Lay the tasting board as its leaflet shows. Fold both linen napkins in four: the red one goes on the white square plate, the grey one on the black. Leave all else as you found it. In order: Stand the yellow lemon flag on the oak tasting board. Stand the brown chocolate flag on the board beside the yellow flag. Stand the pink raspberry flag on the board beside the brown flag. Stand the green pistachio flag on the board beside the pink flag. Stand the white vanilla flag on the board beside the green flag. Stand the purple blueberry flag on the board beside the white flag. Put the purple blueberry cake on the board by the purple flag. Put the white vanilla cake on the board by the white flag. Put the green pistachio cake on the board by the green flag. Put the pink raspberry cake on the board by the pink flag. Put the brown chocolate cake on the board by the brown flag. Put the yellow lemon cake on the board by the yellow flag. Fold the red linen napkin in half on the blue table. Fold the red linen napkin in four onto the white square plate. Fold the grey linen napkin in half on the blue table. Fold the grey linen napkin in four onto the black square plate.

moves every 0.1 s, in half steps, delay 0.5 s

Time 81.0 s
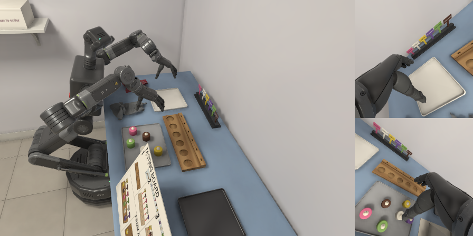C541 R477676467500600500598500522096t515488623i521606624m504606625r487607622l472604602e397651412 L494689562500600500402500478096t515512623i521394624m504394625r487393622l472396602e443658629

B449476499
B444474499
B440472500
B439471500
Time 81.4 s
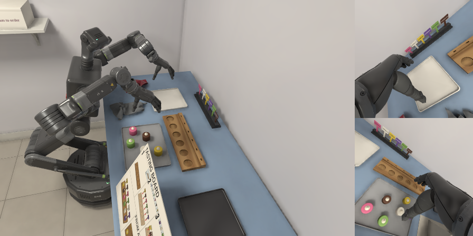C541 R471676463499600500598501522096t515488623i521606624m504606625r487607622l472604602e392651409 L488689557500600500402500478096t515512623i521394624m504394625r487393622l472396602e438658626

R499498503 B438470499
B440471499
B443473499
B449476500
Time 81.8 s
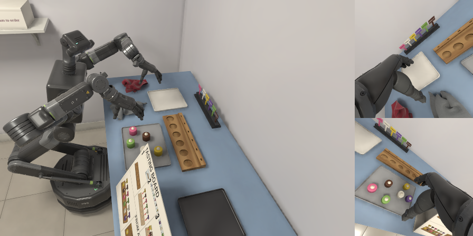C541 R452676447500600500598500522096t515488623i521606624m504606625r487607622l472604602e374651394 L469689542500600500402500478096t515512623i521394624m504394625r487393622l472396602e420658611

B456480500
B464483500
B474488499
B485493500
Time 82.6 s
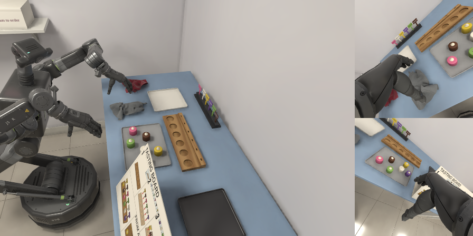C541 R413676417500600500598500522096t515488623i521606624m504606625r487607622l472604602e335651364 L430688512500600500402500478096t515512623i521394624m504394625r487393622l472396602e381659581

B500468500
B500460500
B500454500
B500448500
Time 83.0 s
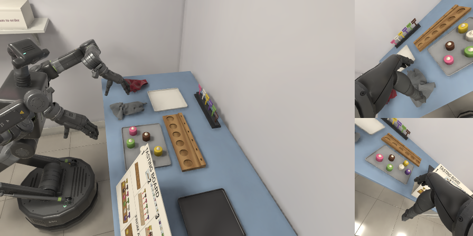C541 R412676415500600500598500521096t515488623i521606624m504606625r487607622l472604602e331651361 L429689510500600500402500478096t515512623i521394624m504394625r487393622l472396602e378659578

B500444500
B500439500
B500436500
B500436499
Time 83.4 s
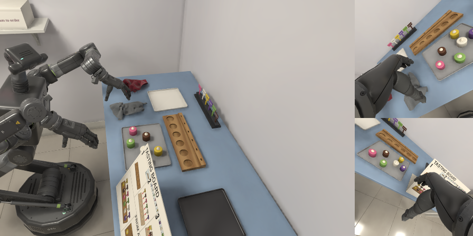C541 R415676401500600500598500521096t515488623i521606624m504606625r487607622l472604602e334651349 L432689495500600500402500478096t515512623i521394624m504394625r487393622l472396602e381658565

B500436499
B500437500
B500440500
B500444500
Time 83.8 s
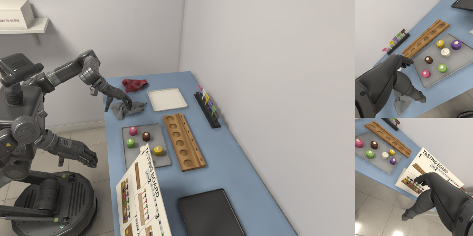C541 R420676377500600500598500521096t515488623i521606624m504606625r487607622l472604602e339651326 L438689472500600500402500478096t515512623i521394624m504394625r487393622l472396602e386658543

B500450500
B500455500
B500462500
B500469500
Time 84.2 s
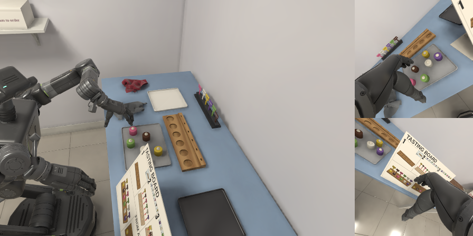C541 R426676351500600500598500521096t515488623i521606624m504606625r487607622l472604602e345651300 L443689445500600500402500478096t515512623i521394624m504394625r487393622l472396602e392658516

B500477500
B500487500
hold
hold
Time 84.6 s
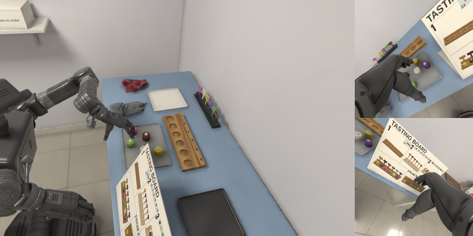C541 R431677331500600500598500521096t515488623i521606624m504606625r487607622l472604602e349651279 L448689425500600500402500479096t515512623i521394624m504394625r487393622l472396602e397659495

hold
hold
hold
hold
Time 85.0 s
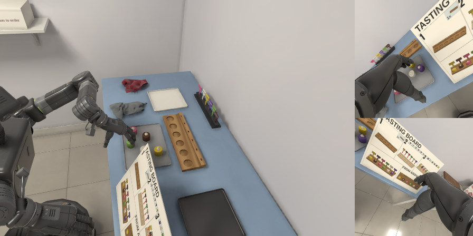C541 R432677322500600500598500521096t515488623i521606624m504606625r487607622l472604602e352650269 L450689417500600500402500479096t515512623i521394624m504394625r487393622l472396602e399659486

hold
hold
B500501500
B500506502
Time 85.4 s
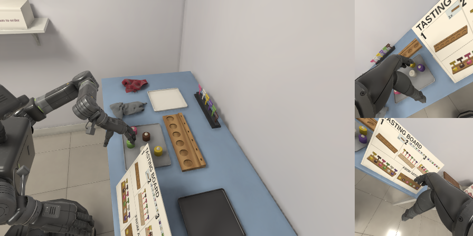C541 R432676323500600500598500521096t515488623i521606624m504606625r487607622l472604602e352651269 L450689418500600500402500478096t515512623i521394624m504394625r487393622l472396602e399659485

B501515504
B502525506
B502535509
B502544512
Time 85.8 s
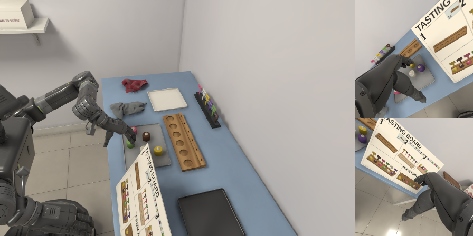C541 R432676323500600500598500521096t515488623i521606624m504606625r487607622l472604602e352651268 L450689417500600500402500478096t515512623i521394624m504394625r487393622l472396602e399658485

B503551513
B504557514
B504562516
B503566518
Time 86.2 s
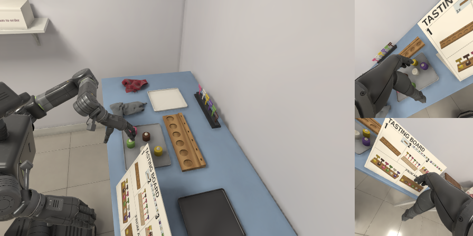C541 R432677331500600500597500523096t515488623i521606624m504606625r487607622l472604602e352650274 L448689425500600500403500477096t515512623i521394624m504394625r487393622l472396602e397659492

B503571519
B504572518
B504571518
B504571518
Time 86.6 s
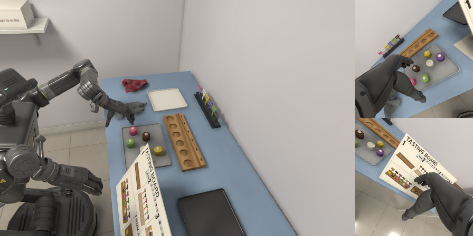C541 R431676358500600500596500526096t515488623i521606624m504606625r487607622l472604602e353650296 L443689453500600500404500473096t515512623i521394624m504394625r487393622l472396602e390659515

B503568518
B503564517
B503560516
B503553514
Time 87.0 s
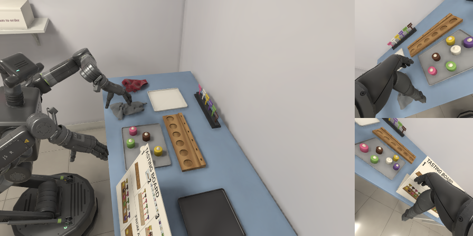C541 R427676392500600500595500532096t515488623i521606624m504606625r487607622l472604602e353651326 L434689488500600500405500468096t515512623i521394624m504394625r487393622l472396602e378659546

B503545512
B502536509
B502528507
B501519505
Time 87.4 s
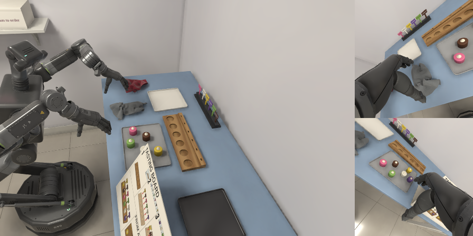C541 R422676425500600500593500536096t515488623i521606624m504606625r487607622l472604602e351651355 L425689521500600500407500463096t515512623i521394624m504394625r487393622l472396602e366658576

B501508502
hold
hold
hold
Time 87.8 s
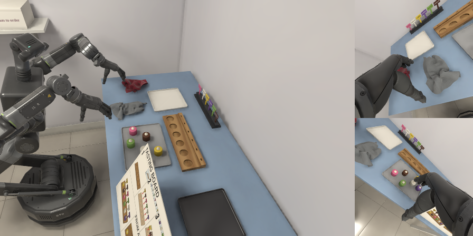C541 R418676446500600500592500539096t515488623i521606624m504606625r487607622l472604602e350651376 L417689542500600500408500460096t515512623i521394624m504394625r487393622l472396602e356658597

L496498502
hold
hold
R498498500
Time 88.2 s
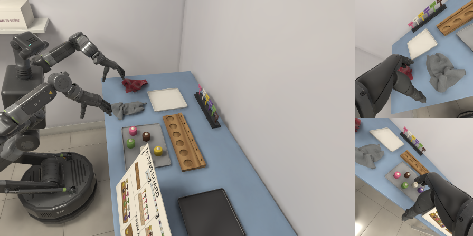C541 R418676450500600500592500540096t515488623i521606624m504606625r487607622l472604602e349651381 L416689546500600500408500460096t515512623i521394624m504394625r487393622l472396602e353658602

hold
hold
hold
B502500500
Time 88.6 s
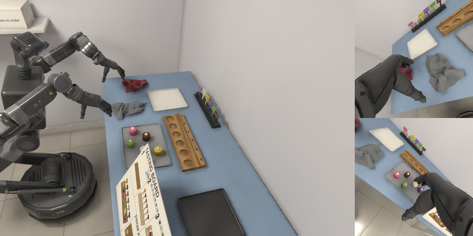C541 R418676450500600500592500540096t515488623i521606624m504606625r487607622l472604602e349651381 L416689546500600500408500460096t515512623i521394624m504394625r487393622l472396602e353658602

B508502500
B518505500
B529509500
B539512500
B548514500
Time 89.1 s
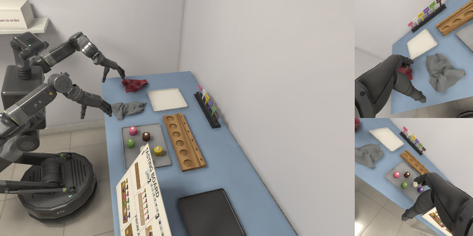C541 R418676450500600500592500540096t515488623i521606624m504606625r487607622l472604602e349651381 L416689545500600500408500460096t515512623i521394624m504394625r487393622l472396602e353658602

B555516500
B560517500
B564519500
B565519500
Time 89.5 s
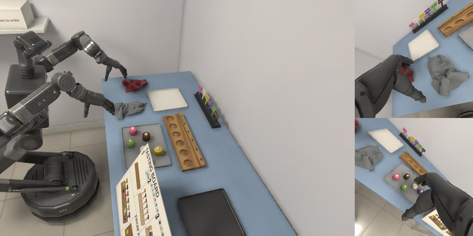C541 R422676453500600500592500540096t515488623i521606624m504606625r487607622l472604602e354651385 L421688549500600500408500460096t515512623i521394624m504394625r487393622l472396602e359659607

B563519500
B561518500
B557516500
B551514500
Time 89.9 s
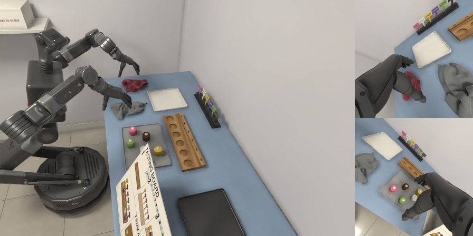C541 R440676469500600500592500540096t515488623i521606624m504606625r487607622l472604602e372651400 L439689565500600500408500460096t515512623i521394624m504394625r487393622l472396602e376659622

B542512500
B533510500
B523507500
B512504500
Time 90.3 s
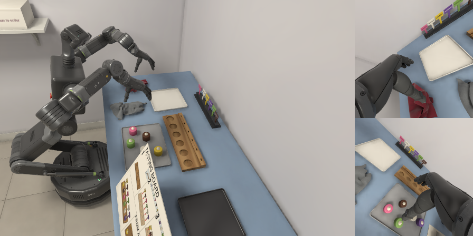C541 R462677487500600500592500540096t515488623i521606624m504606625r487607622l472604602e393651418 L461689583500600500408500460096t515512623i521394624m504394625r487393622l472396602e398659639

hold
hold
B495499500
B490497500
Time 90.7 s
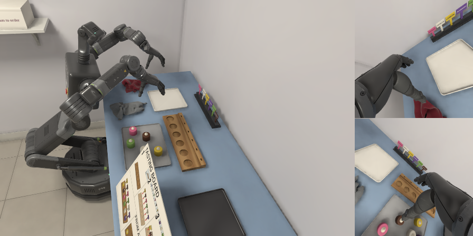C541 R477677499500600500592501540096t515488623i521606624m504606625r487607622l472604602e408651430 L476689595500600500408500460096t515512623i521394624m504394625r487393622l472396602e413658652

B491497500
hold
hold
hold
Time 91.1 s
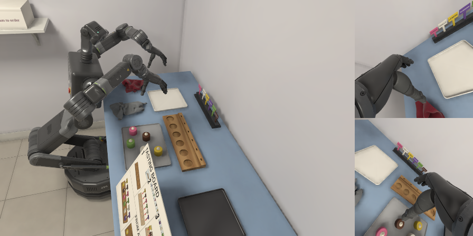C541 R479676501500600500592500540096t515488623i521606624m504606625r487607622l472604602e410651432 L477688597500600500408500460096t515512623i521394624m504394625r487393622l472396602e415658654

hold
hold
hold
hold
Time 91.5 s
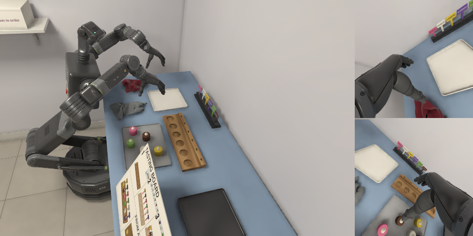C541 R476676498500600500592500540096t515488623i521606624m504606625r487607622l472604602e408651430 L475688594500600500408500460096t515512623i521394624m504394625r487393622l472396602e413658652

hold
hold
hold
hold
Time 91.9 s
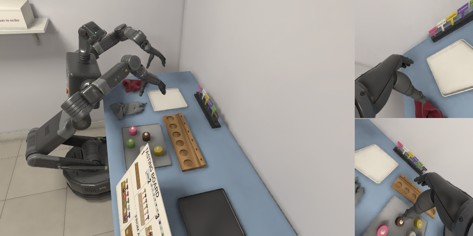C541 R477676499500600500592500540096t515488623i521606624m504606625r487607622l472604602e408651430 L476689595500600500408500460096t515512623i521394624m504394625r487393622l472396602e413659652

hold
hold
hold
hold
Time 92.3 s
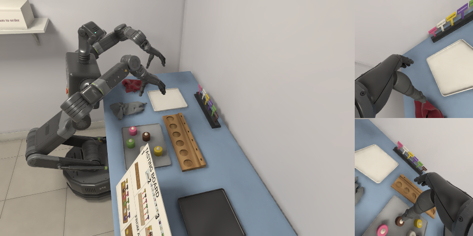C541 R477676499500600500592500540096t515488623i521606624m504606625r487607622l472604602e408651430 L476689595500600500408500460096t515512623i521394624m504394625r487393622l472396602e413658652

B498499500
B495499500
B494499500
B496499500
B502500500
Ri501500500r500495501
Rm501500500r500472499l501485506
Ri502500500m502500500r501441477l505454502 L501500504
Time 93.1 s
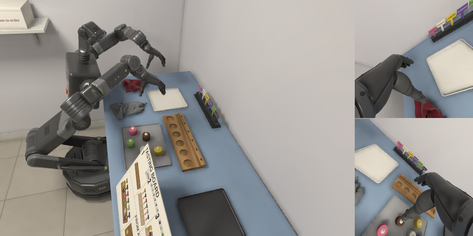C541 R477677499500600500592500540096t515488623i521606624m504606625r487607622l472604602e408651430 L475689595500600500408500460096t515512623i521394624m504394625r487393622l472396602e412659651

Rr502443452l507438477
Rr504469449l505456453
Rl502485461
Rl501500480
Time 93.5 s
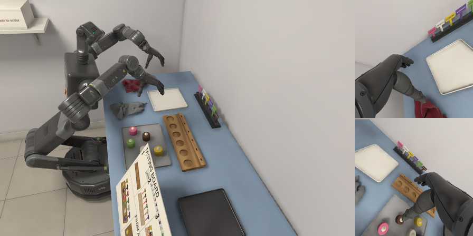C541 R476676498500600500592500540096t515488623i521606624m504606625r487605622l472604602e407651429 L475689594500600500408500460096t515512623i521394624m504394625r487393622l472396602e412658651

Rr500501497
R502500500t500504501i500493501m500496500l501500497
R512504498500502500500t500510501i500487501m500490500
R524508497500504500500t500511501i500486500m500488500
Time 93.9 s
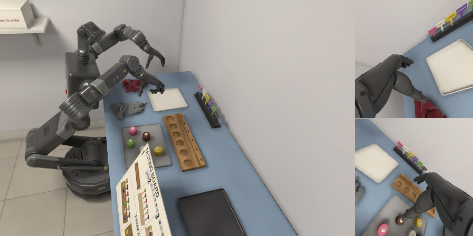C541 R476676498500600500592500540096t515488623i523605624m506606625r490540577l478539580e407651429 L475689594500600500408500460096t515512623i521394624m504394625r487393622l472396602e412658651

R532512496500504500500t500513500i501489500m500488500
R537514493500504498500t500512500i501488500m500488500
R541516493500506498500t500512500i500487500m500488500
R545516492500506500500t500513500i500488500m501488500
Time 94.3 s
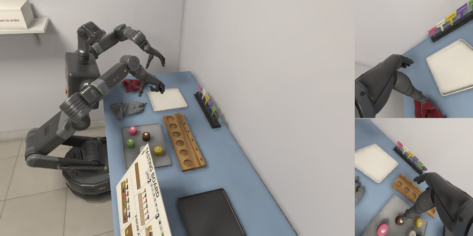C541 R477677498500600500592500540096t515489623i523603625m506605625r490540566l479539560e408651429 L475689595500600500408500460096t515512623i521394624m504394625r487393622l472396602e412659651

R547518492500506500500t500511500i500489500m501488500
R549520492500506498500t500510500i500495500m500488500
R549520492500506498500t500508500i500496500m500495500
R549520492500506498500t500503500m500496500
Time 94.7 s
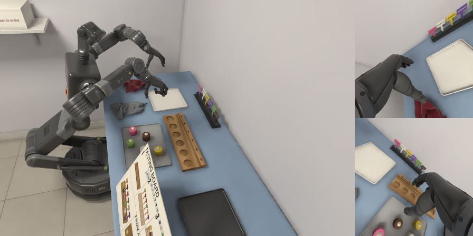C541 R483679497500600500593500538067t515505624i524586625m506589625r490541566l479539560e411651430 L475689594500600500408500460096t515512623i521394624m504394625r487393622l472396602e412659651

R551518491500506498500t500499500i500499500m500499500
R550518494500506498500t500506499i499496499m500495499l500500499
R547518492500506500500t500501500i500499500m500499500l500499500
R543516492500506498500t500505499i500498499m500498499l500500499
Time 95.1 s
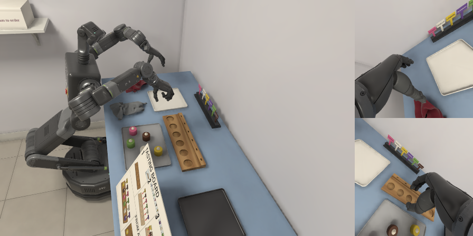C541 R493684495500600500594501533038t515519624i524571625m507573625r490541566l479539560e416650432 L475689594500600500408500460096t515512623i521394624m504394625r487393622l472396602e412659651

R539514493500506498500t500499500i500502500m500501500l500500501
R535512493
R532510496500504498500
R522508497
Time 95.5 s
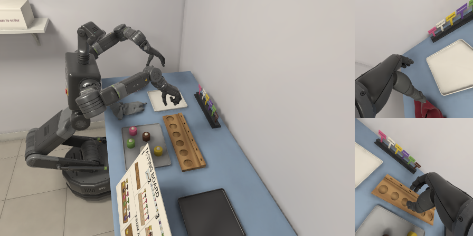C541 R504688493500600500596500529031t515523624i524569625m506569625r490541566l479539559e422649434 L475689594500600500408500460096t515512623i521394624m504394625r487393622l472396602e412659651

R510504499
hold
hold
hold
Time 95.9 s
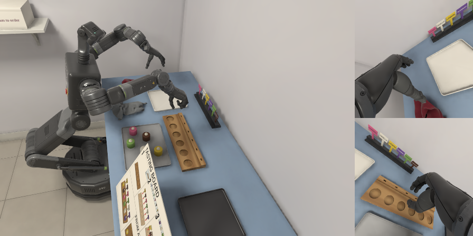C541 R513692492500600500597500526029t515525624i523569625m506569625r490541566l479539560e427648437 L475689594500600500408500460096t515512623i521394624m504394625r487393622l472396602e412658651

hold
hold
R496494502
R494494503
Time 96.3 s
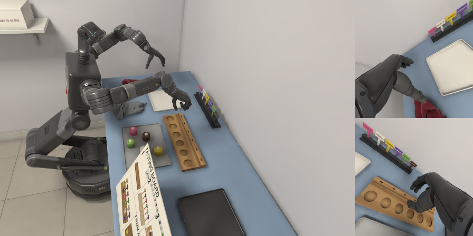C541 R517694491500600500597500525029t515525624i523569625m506569625r490541566l478539560e429648438 L475689594500600500408500460096t515512623i521394624m504394625r487393622l472396602e412658651

R494494503
hold
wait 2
Re509522493
Re520546483
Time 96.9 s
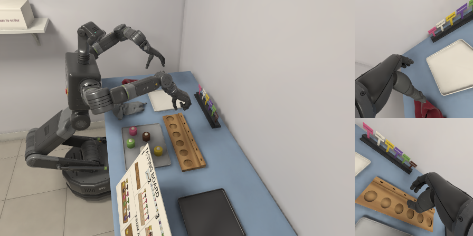C541 R517693491500600500597500525029t515525624i523569625m506569625r490541566l478539560e429648438 L475689594500600500408500460096t515512623i521394624m504394625r487393622l472396602e412658651

Re526560481
Re524558485
Re525554491
Re521548493
Re520544495
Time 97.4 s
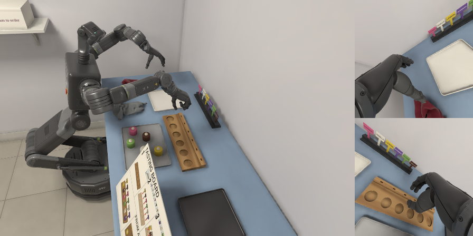C541 R516693491500600500597500525029t515525624i523569625m506569625r490541566l478539560e430649438 L475689595500600500408500460096t515512623i521394624m504394625r487393622l472396602e412659651

Re518534500
Re516532500
Re514530500
Re512526500
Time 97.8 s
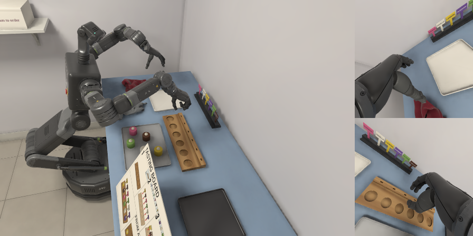C541 R516693491500600500597500525030t515525624i523569625m506569625r490541566l478539560e434661434 L475689594500600500408500460096t515512623i521394624m504394625r487393622l472396602e412659651

Re510522501
Re510518503
Re510520503
hold
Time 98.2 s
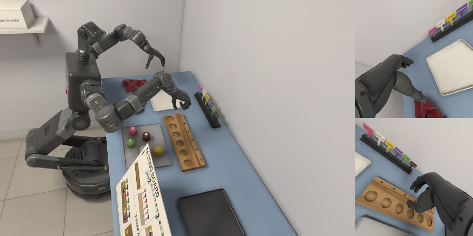C541 R516693491501600500597500525030t515525624i523569625m506569625r490541566l478539560e438669434 L475689594500600500408500460096t515512623i521394624m504394625r487393622l472396602e412658651

hold
hold
hold
hold
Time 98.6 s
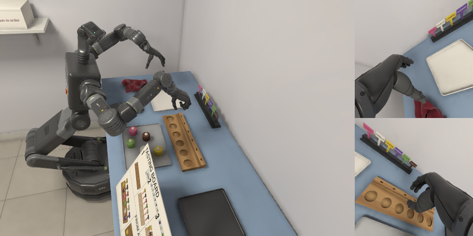C541 R516693491500600500597500525030t515525624i523569625m506569625r490541566l478539560e440674434 L475689594500600500408500460096t515512623i521394624m504394625r487393622l472396602e412659651

hold
hold
R498496498500502500500
R497496494
R496496488502504500500
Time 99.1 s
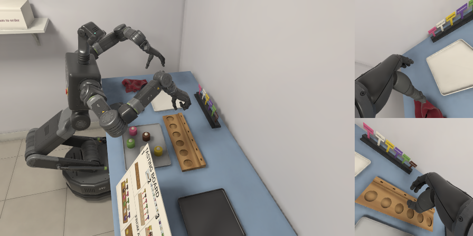C541 R516693491500600500597500525030t515525624i523569625m506569625r490541566l478539560e441675434 L475689594500600500408500460096t515512623i521394624m504394625r487393622l472396602e412659651

R498496484502504500500
R497496480502506500500
R497496478500506500500
R497498474502508500500e487506492
R498498472502508500500e485504490
R498498470504508499500e483506490
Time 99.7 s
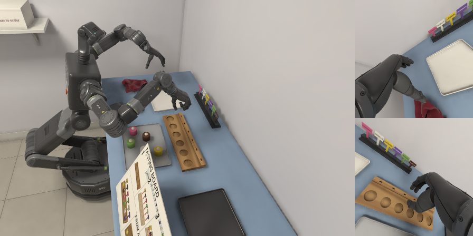C541 R516693490500600500597500523030t515525624i523569625m506569625r490541566l478539560e440676434 L475689594500600500408500460096t515512623i521394624m504394625r487393622l472396602e412659651

R498502468504508499500e485514490
R498504468504510499500e487518492
R496506468504510501500e487518492
R496508470506508501500e487522494
